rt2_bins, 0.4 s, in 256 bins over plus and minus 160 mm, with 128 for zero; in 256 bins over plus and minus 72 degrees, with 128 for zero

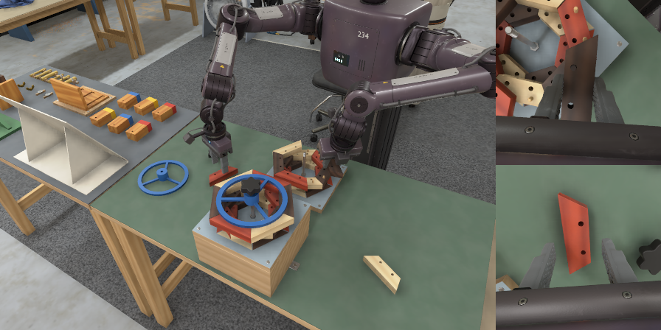R 592 -151 56, 0 0 -100, -14 -99 0, 52. L 386 140 107, -24 -32 -92, -80 60 0, 32. Base. Camera 1103 593 822, -49 -58 -65, -73 68 -5

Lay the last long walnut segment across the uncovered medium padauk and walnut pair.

0 128 128 128 128 128 128 135 106 108 118 128 127 116 255 128 128 128
